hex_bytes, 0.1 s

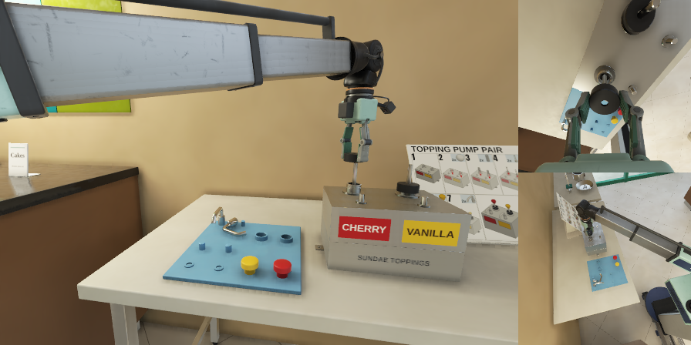R 242 70 608, -1 100 0, 34 0 -94, 48. Base. Camera 1100, 0 19 98, 100 -1 0

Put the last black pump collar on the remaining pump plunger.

8008008008008008008DF800800800
